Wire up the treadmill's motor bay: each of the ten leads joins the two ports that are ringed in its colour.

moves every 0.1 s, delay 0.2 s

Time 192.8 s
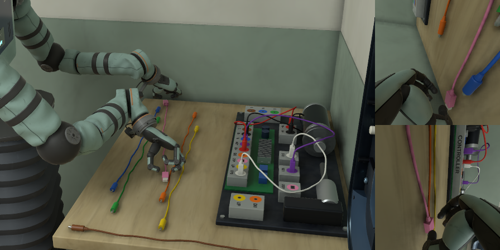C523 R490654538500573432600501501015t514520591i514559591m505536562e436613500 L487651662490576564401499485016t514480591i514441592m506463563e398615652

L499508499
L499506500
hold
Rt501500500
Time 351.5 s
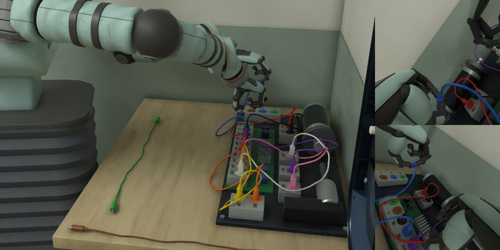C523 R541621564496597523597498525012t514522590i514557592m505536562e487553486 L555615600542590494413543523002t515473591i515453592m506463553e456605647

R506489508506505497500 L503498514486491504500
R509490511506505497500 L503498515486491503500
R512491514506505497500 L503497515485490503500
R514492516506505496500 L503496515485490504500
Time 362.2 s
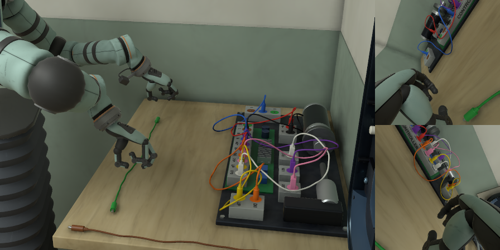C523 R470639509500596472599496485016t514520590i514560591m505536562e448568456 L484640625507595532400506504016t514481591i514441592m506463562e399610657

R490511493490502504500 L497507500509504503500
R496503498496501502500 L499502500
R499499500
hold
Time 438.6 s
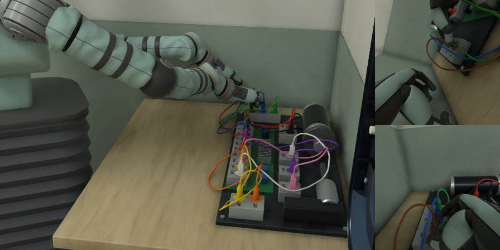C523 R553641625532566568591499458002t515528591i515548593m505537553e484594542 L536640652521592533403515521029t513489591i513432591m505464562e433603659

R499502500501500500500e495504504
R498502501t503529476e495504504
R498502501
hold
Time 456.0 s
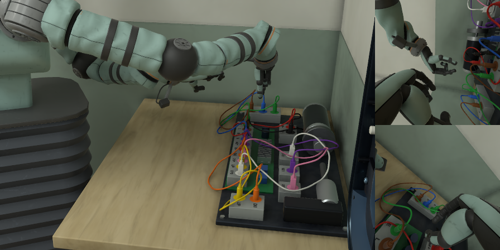C523 R555622596500600499535501594009t513524604i513555605m505537562e496577524 L521617603555559559419555520029t513489591i513432591m505464562e428613636

R498509500t500499500i500501500m499500500
R498510500t501508497i501494498m500500499
R498509500t499489503i498513504m500500502
R497504501t499492503i498510503
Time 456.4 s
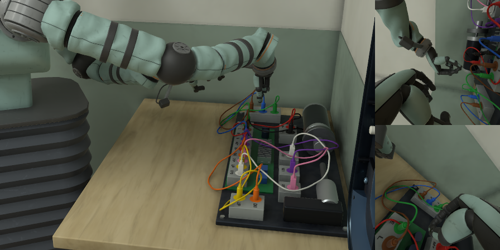C523 R555627596500600499535501594000t513533602i515544602m505537561e495579524 L521617603555559559419555520029t513489591i513432591m505464562e428613636

Ri498509503
hold
hold
R499510500
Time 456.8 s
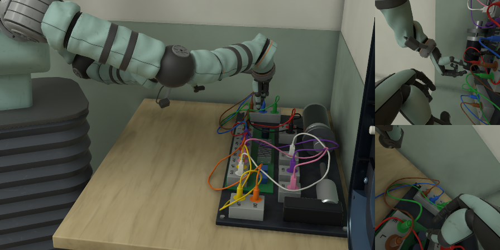C523 R554629596500600499535501594007t512525604i513553605m505537562e494580525 L521617603555559559419555520029t513489591i513432591m505464562e428613636

R499521500
R499526500
R499525501
R499518501
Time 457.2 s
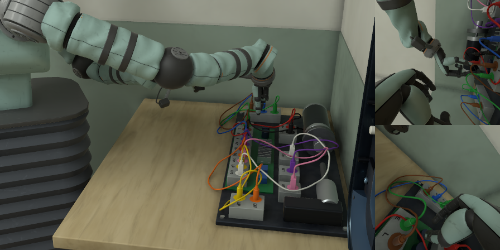C523 R554636596500600499535501594008t513525605i513553605m505537562e493583527 L521617603555559559419555520029t513489591i513432591m505464562e428613636

R498510500
R498505500
R498502500
R498500500
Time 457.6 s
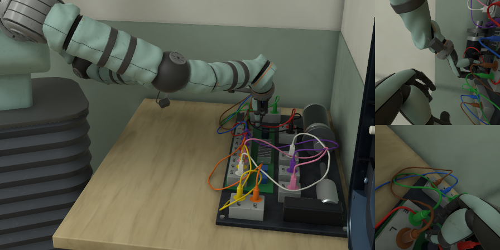C523 R555644596500600499535501594008t513525605i513553605m505537562e492585530 L521617603555559559419555520029t513489591i513432591m505464562e428613636

hold
hold
hold
Rt500506500i500496500
hold
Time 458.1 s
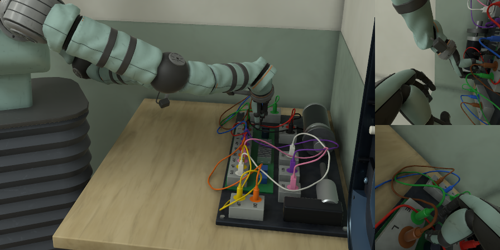C523 R555644596500600499535501594008t513525605i513553605m505537562e491585531 L521617603555559559419555520029t513489591i513432591m505464562e428613636

Rt500506500i500495500
Rt500505500i500495500
Rt500505500i501495500
Rt500505500i501495500
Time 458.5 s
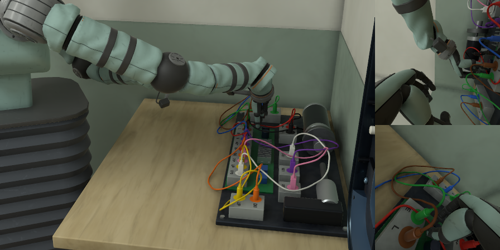C523 R555644596500600499535501594000t513531605i513548605m505537562e491585531 L521617603555559559419555520029t513489591i513432591m505464562e428613636

Rt500506500i501495500
Rt500507499i501494499
Rt500508499i501493498
Rt501510497i501491497
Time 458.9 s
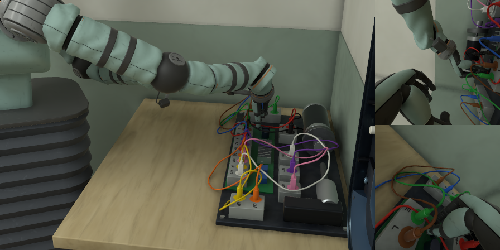C523 R555644596500600499535501594000t513533606i514546606m505537562e491585531 L521617603555559559419555520029t513489591i513432591m505464562e428613636

Rt502523490i503478490m500500498
Rt504535483i507467481m500500497
Rt504536480i507466478
Rm500500497
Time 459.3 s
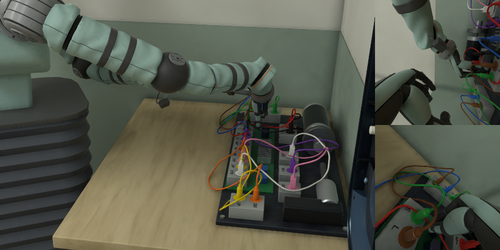C523 R555644596500600499535501594000t513537605i515543606m505537561e491585531 L521617603555559559419555520029t513489591i513432591m505464562e428613636

Rm500500497
hold
Rm500500497
R499498502
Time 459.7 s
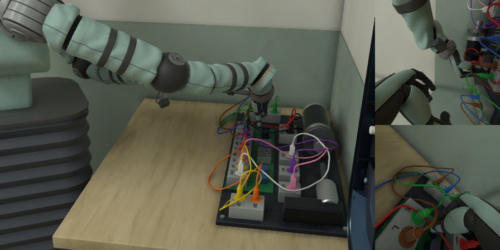C523 R554644596500600499535501594000t509538605i514542605m505537558e491585531 L521617603555559559419555520029t513489591i513432591m505464562e428613636

R499498505
R499497508m500500498
R499497509m500500498
R499497508
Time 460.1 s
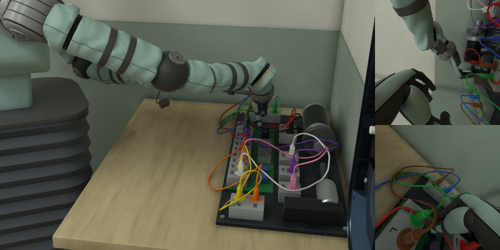C523 R555644598500600499535501594000t509538605i515542605m505537556e491585533 L521617603555559559419555520029t513489591i513432591m505464562e428613636

R500497508m500500498
R500497508m500500498
R501497507
R501497505
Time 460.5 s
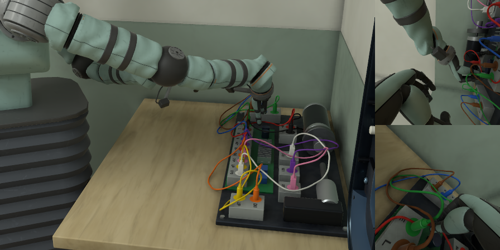C523 R555644601500600499535501594000t509538605i515542605m505538554e491583538 L521617603555559559419555520029t513489591i513432591m505464562e428613636

R501497503
Rm500500499
hold
hold
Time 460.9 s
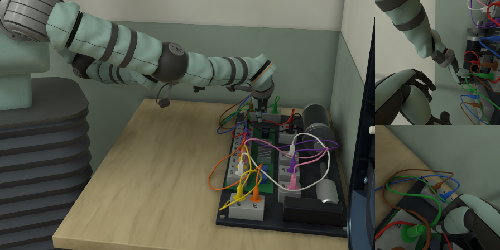C523 R556644602500600499535501594000t509538605i515542605m505538554e491582541 L522618603555559559419555520029t513489591i513432591m505464562e428613636

hold
hold
R497497499
hold
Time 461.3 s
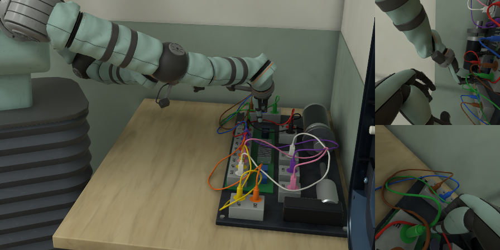C523 R556644602500600499535501594000t509538605i515542605m505538554e491582540 L521617603555559559419555520029t513489591i513432591m505464562e428613636

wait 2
Rt508531484i506471482
Rt505513494i502487493m500499503
Rt504491499i499508499m500497505
Rt504484500i498515500m500499505
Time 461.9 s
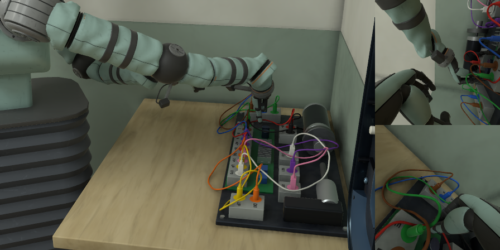C523 R555644602500600499535501594000t508537605i515542605m505538554e491583539 L521617603555559559419555520029t513489591i513432591m505464562e428613636

Rt506481500i497517500m500500505
Rm500501504
Rt501495500i500504500m500500503
Rm500500502
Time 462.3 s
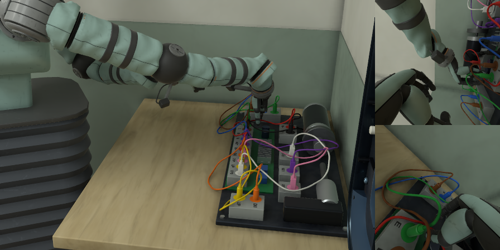C523 R555644602500600499535501594014t513521604i513558605m505536560e491583539 L521617603555559559419555520029t513489591i513432591m505464562e428613636

Rt499502500
hold
R498488500 L498502507499501497500
R498469499 L499508519498501491500
R498458498500501500500e510486478 L499513526497501487500
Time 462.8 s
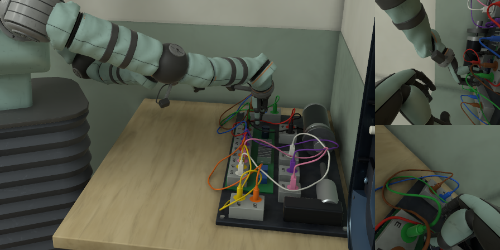C523 R556642602500600499535501594014t513521604i513558605m505536562e492582538 L521618604556558559420557520029t513489591i513432591m505464562e427613637

R498457497501502500500 L499514529497501485500
R498466498502506501500 L500514530498501485500
R497481498503512503500 L500514529498500486500
R495492497504516504500 L500511522498500489500
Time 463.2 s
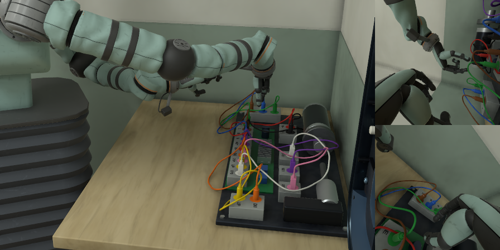C523 R555626601500600501539499592013t512521604i513558605m505536562e495577529 L522624616568547556434573519029t513489591i513432591m505464562e423616648

R493496496504518504500 L499505510
R491497495504518504500 Le502497503
R490499495505518504500 L499498500
R489500495505518504500
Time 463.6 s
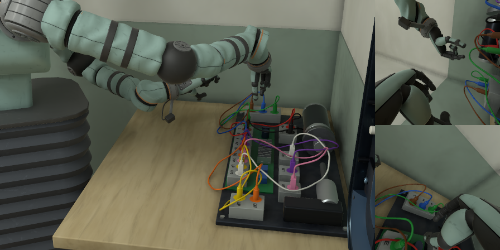C523 R553624600495600507562498579013t512521604i513558605m505536562e495577521 L522627621573541555442579518029t513489591i513432591m505464562e421616651

R489500495504518504500
R490500496504518504500
R491500496504518504500
R492501496504518505500
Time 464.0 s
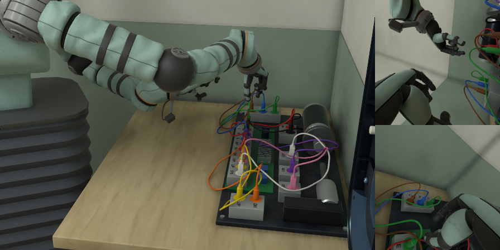C523 R549624598493599515581497559013t512521604i513558605m505536562e494579514 L522627621572541555441579518029t513489591i513432591m505464562e421615651

R494500498505519505500
R497499499504514503500
R498499500501507501500
hold
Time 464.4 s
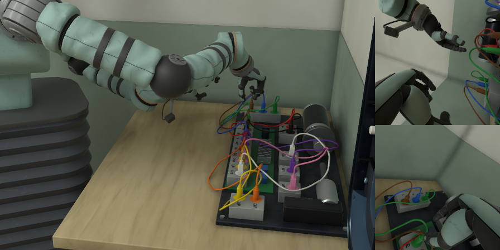C523 R547625597491597524593499536013t512521604i513558605m505536562e493582512 L522627621572541555441579518029t513489591i513432591m505464562e421615651

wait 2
R499498500
hold
R500498501
hold
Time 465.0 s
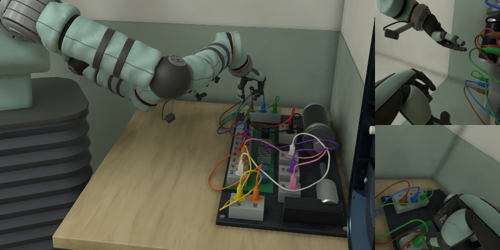C523 R547625597492597524594500534013t512521604i513558605m505536562e493582513 L522627621572541555441579518029t513489591i513432591m505464562e421615651

hold
hold
R498510500i499501500
R498522500501499500500t501508499i501493499m500500499
R499526499t500501500i499499500m500500501
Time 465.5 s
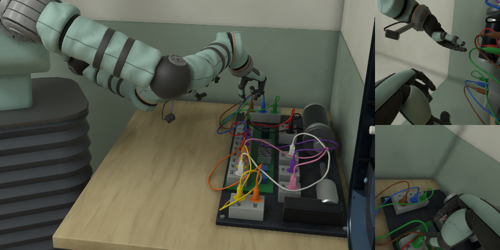C523 R547626597492597524594500534013t512521604i513558605m505536562e492583513 L522627621572541555441579518029t513489591i513432591m505464562e421615651

R499525499t501506499i501494499m500501500
R498520500t501516495i502485495m500500498
R499514500t500502500i500497500m500500499
R499506500t499494502i499505502m500500501
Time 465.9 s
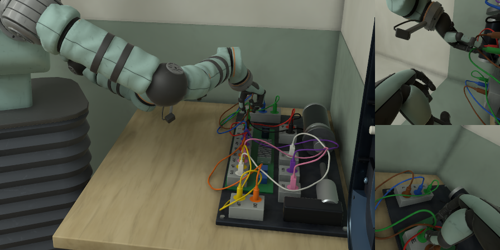C523 R547637597491597524594500535007t513526604i513554604m505537562e490588515 L522627621572541555441579518029t513489591i513432591m505464562e421615651

R498503500t499491502i498507502
Ri499506501m500500501
Rt500498500i500502500
hold
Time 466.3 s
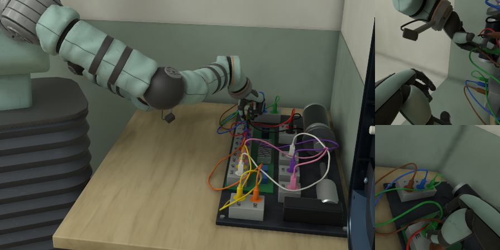C523 R547640597491597524594500535010t513523605i513556605m505537562e490589515 L522627621572541555441579518029t513489591i513432591m505464562e421615651

Rt500505500i500496500
R499498500t500506500i500495500
Rt500506500i500495500
Rt500505500i500494500
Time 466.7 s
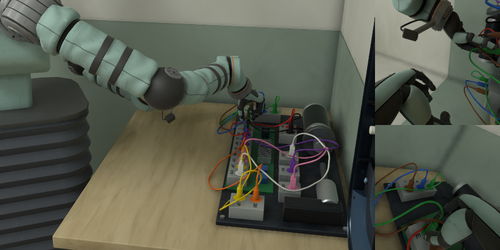C523 R547640597491597524594500535008t513525605i513554606m505537562e490589515 L522627621572541555441579518029t513489591i513432591m505464562e421615651

Rt500505500i500495500
Rt500505500
Rt501513496i502487496m500500499
Rt503526489i505474488m500500497
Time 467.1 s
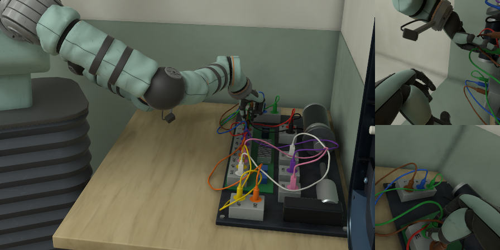C523 R547640597491597524594500535001t513530605i513550606m505537562e490589515 L522627621572541555441579518029t513489591i513432591m505464562e421615651

Rt505534481i508466480
Ri507467480m500500497
Rm500500497
hold
Rm500500497
hold
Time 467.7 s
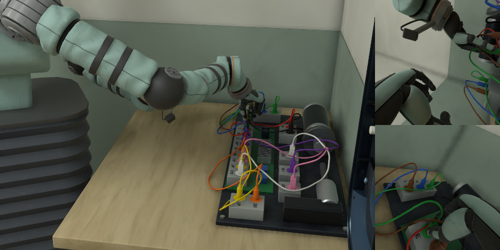C523 R547640597491597524594500535000t513531605i513549606m505537557e489589515 L522627621572541555441579518029t513489591i513432591m505464562e421615651

hold
Ri507467480m500500498
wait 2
Rm500501498
R499499500
R499500501
R499501501
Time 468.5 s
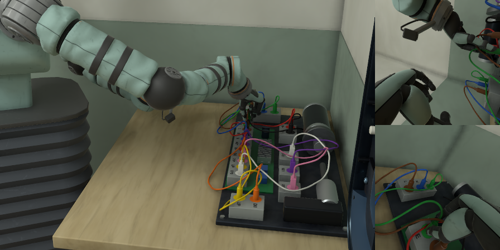C523 R547640597491597524594500535000t513531604i513549606m505538554e490589515 L522627621572541555441579518029t513489591i513432591m505464562e421615651

R499502501
R499503501
R499504501
hold
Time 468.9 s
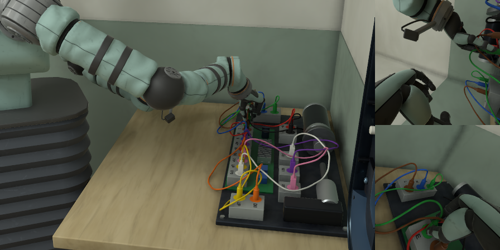C523 R547641597491597525594499535000t513531604i513549606m505538553e489589516 L522627621572541555441579518029t513489591i513432591m505464562e421615651

R499504500
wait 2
Rt507543470i511458467
Rt508546464i512455461
R499506500t508546463i512455460
